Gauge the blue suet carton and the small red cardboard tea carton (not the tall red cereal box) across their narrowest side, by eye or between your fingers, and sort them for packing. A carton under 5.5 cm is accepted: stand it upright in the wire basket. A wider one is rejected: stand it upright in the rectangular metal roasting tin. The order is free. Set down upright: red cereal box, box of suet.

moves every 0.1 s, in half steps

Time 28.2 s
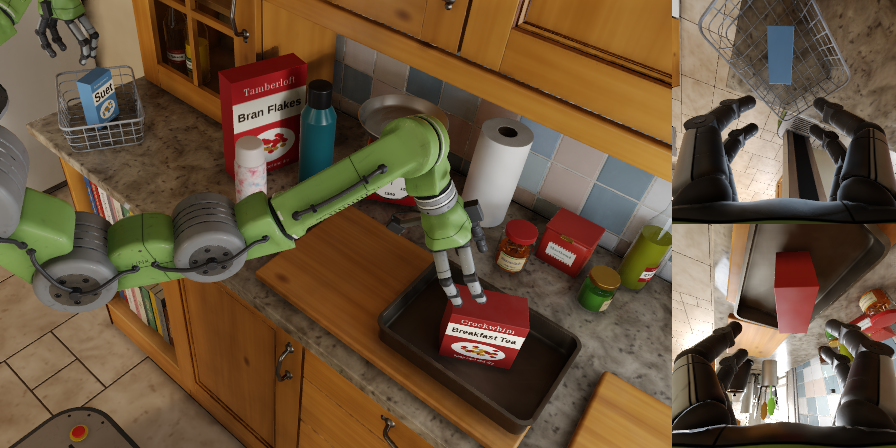C543 R568664404549587490520500598093t519446646i518554646m482554647r482446647e469640392 L362667563500600500595501468063t518540646i518461646m482461646r482539646e344627491

hold
hold
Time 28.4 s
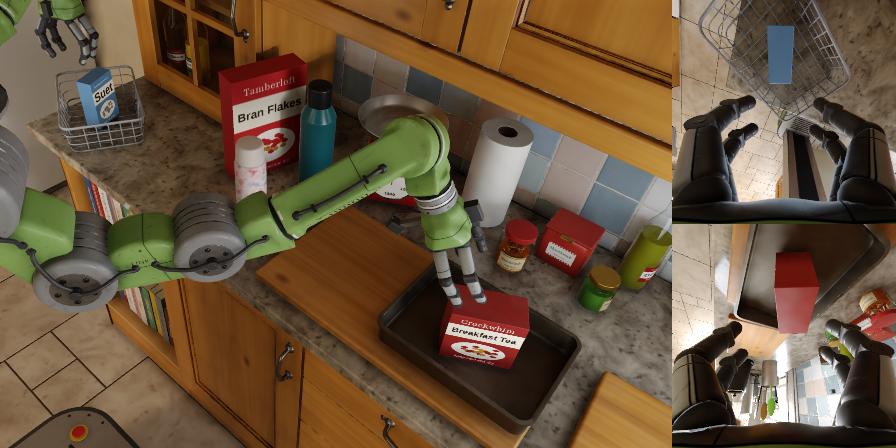C543 R568664404549587490520500598093t519446646i518554646m482554647r482446647e469640392 L362667563500600500595501468063t518540646i518461646m482461646r482539646e344627491

hold
hold
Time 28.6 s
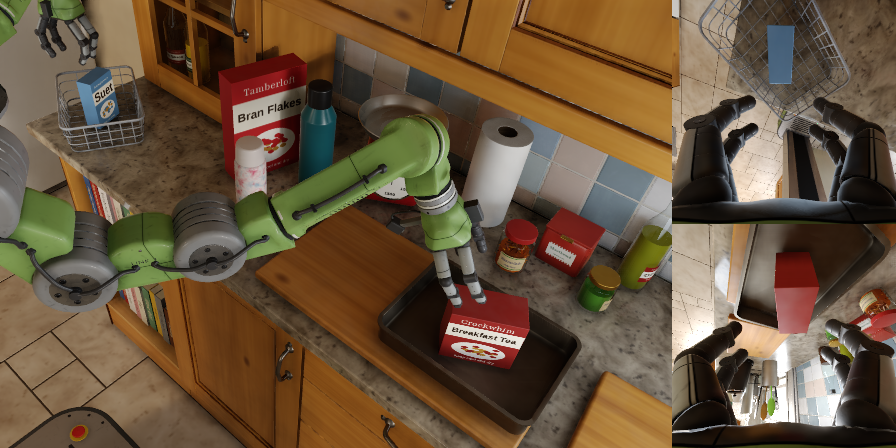C543 R568664404549587490520500598093t519446646i518554646m482554647r482446647e469640392 L362667563500600500595501468063t518540646i518461646m482461646r482539646e344627491

hold
hold
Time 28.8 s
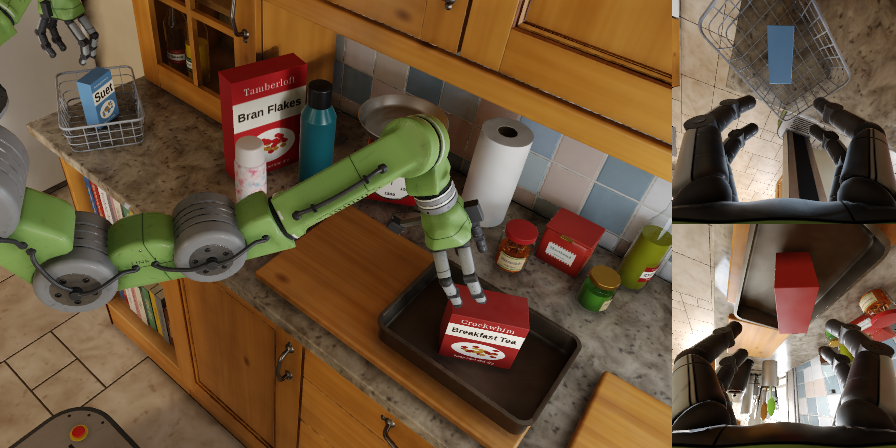C543 R568665404549587490520500598093t519446646i518554646m482554646r482446647e469640392 L362667563500600500595501468063t518540646i518461646m482461646r482539646e344627491

done
